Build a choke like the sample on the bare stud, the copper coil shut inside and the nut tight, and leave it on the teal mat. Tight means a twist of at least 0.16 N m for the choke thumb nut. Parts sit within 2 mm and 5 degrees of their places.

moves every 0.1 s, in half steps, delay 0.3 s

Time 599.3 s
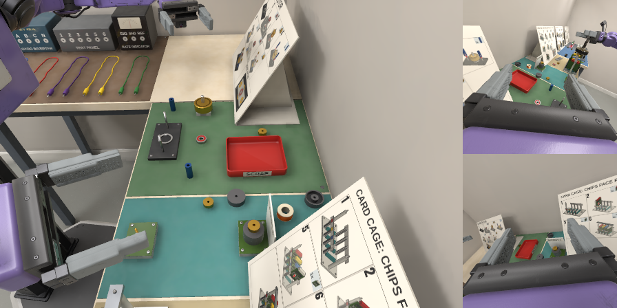C546 R472568300589508545542526413094e350571236 L475580440541510409410493458094e369580499

hold
B503500494
B511500479
R501500498 B520499460
R504504495 L507502495 B526499447
B527499446
L502500494 B523499456
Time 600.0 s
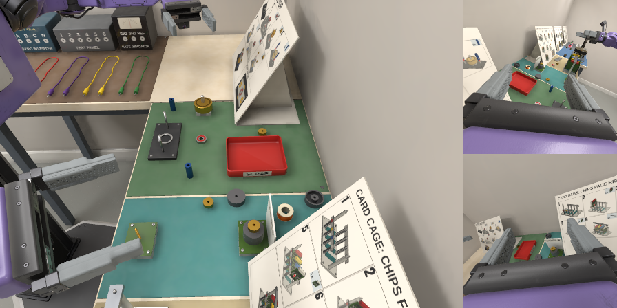C546 R471567294591507540537525411094e346571235 L481580434537509407408493463094e379580497

B513500474
L493498505
R495496506
R498496506
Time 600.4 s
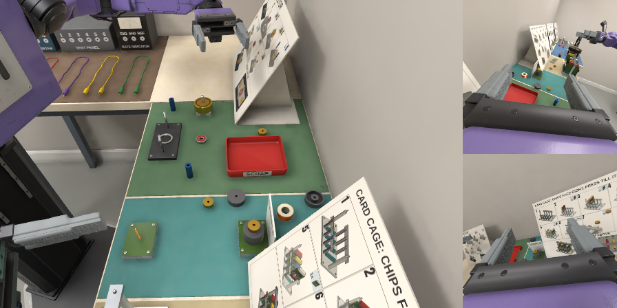C546 R471569276595508529526526407094e338571235 L499580413525510404404492474094e404580491

L502500501
R505502497
hold
hold
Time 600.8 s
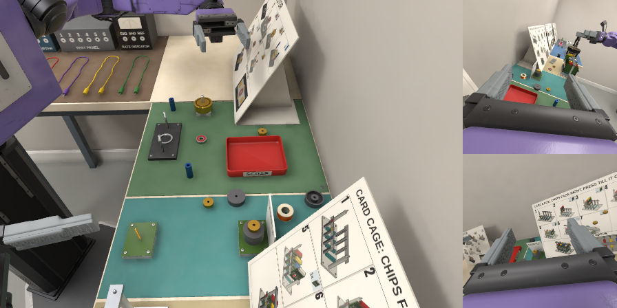C546 R470568277595508529526526407094e339571235 L497580415525510404404493474094e403580491

hold
hold
hold
L509510487502496501466
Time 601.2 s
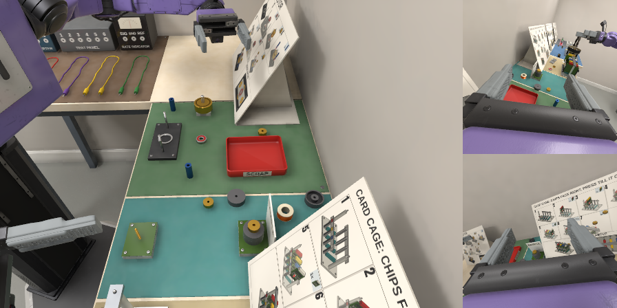C546 R470568277595508529526526407094e339571235 L497580415525510404404493474094e403580491

L521520473505492504500
L539540446508482507500
L559558424513474509500
L571570408518466513500
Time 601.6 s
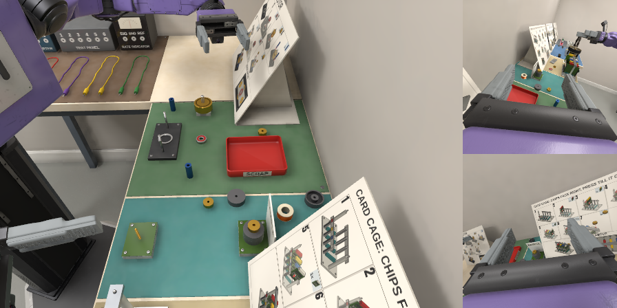C546 R470568277595508529526526407094e339571235 L499581413527510404404492472060e404579491

L574572403519460514500
L570568415519458514500
L563564425521458513500
L561566431524458515500
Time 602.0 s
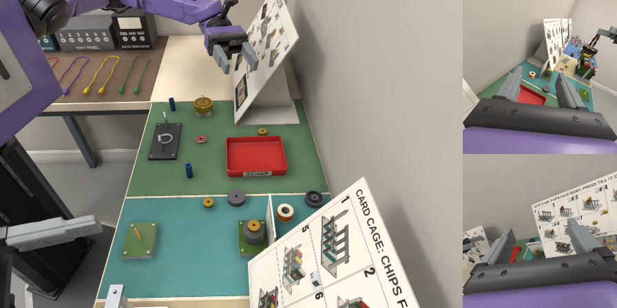C546 R471568277595508529526526407094e339571235 L509591400540520410410489457060e415569491

L560572425524458518500
L560574417523456520500e607482424
L561572415521456518500e610488408
L562568414521456516500e611486392
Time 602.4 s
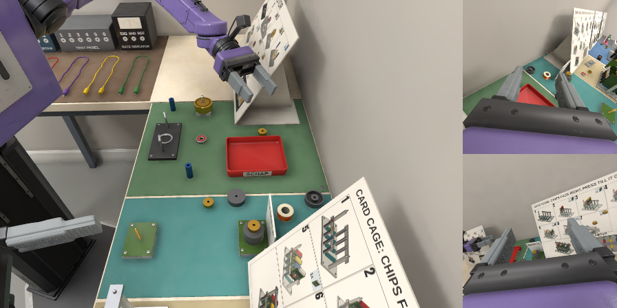C546 R470568277595508529526526407094e339571235 L520600388557533425424488437060e432553484

L565566414521454516500
L567572412522454517500
L568576411522454517500
L571578408522456517500
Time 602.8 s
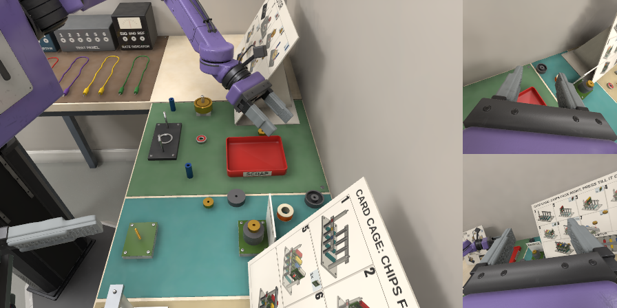C546 R471568277595508529526526407094e339571235 L531612374569547445442490419060e450551467

L572582406521458516500
L561574415518466513500
L545560433513474509500
L527538457
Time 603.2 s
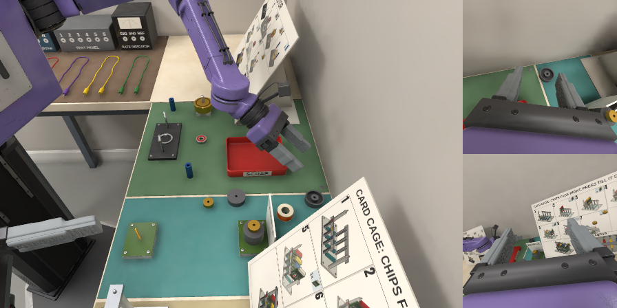C546 R471568277595508529526526407094e339571235 L543625360574560469465496407060e464550439

L513520479503492503500
L504506493500496500500
L501502498
hold
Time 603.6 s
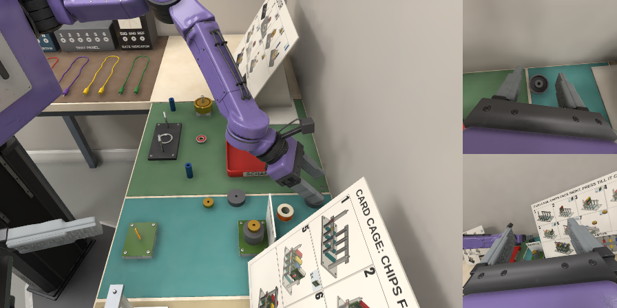C546 R471568277595508529526526407094e339571235 L549633351574564481475500403060e466556421

hold
L500506500
L500514500
L501530498
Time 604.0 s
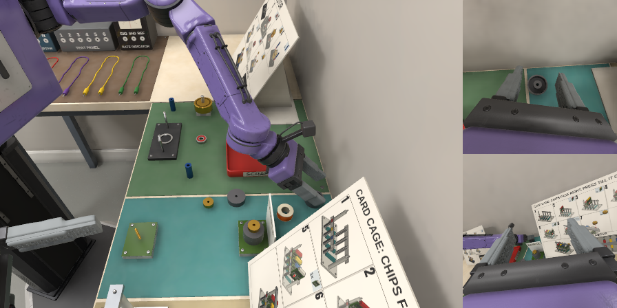C546 R471568277595508529526526407094e339571235 L549633351574564482476500403060e466556420

L501540498
L501540498
L502532501
L502518501
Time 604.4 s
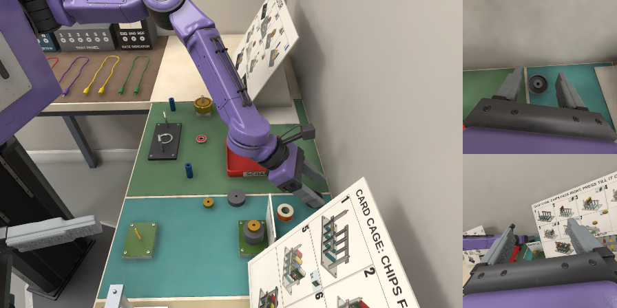C546 R471568277595508529526526407094e339571235 L549637351574564482476500403060e466559419

hold
hold
L498500499500500500472
hold
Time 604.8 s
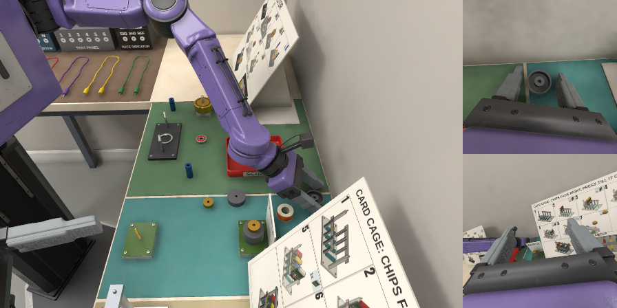C546 R471568277595508529526526407094e339571235 L549641351574564482476500403060e466562418

hold
hold
hold
hold
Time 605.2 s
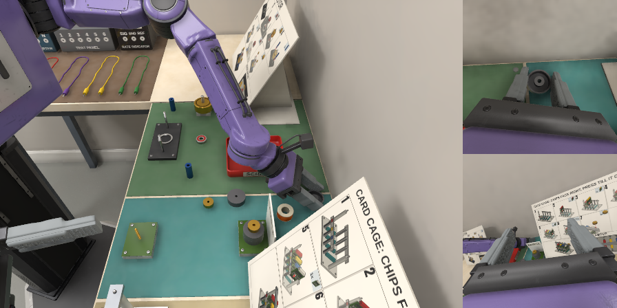C546 R471568277595508529526526407094e339571235 L549641351574564482476500403041e466562418

L490486502
L476470506500502500500
L453442512500508500500
L427422513500514500500
L403412513500520500500
L386414509502524501500
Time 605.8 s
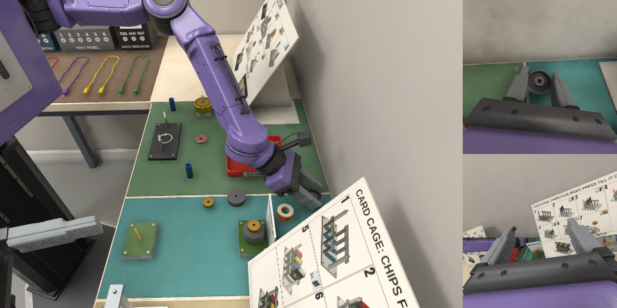C546 R471568277595508529526526407094e339571235 L546638351574564481475500403041e466558421

L373428505502528501500
L365440502502530501500
L359456496500532500500
L356466491500534500500
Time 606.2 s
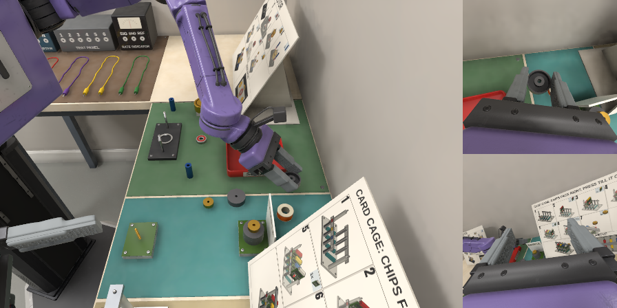C546 R471568277595508529526526407094e339571235 L529624353571564472464500407041e464545435

L353480485500536500500
L351488481499536502500e482482530
L352498474499536502500e490490515
L352504469500536503500
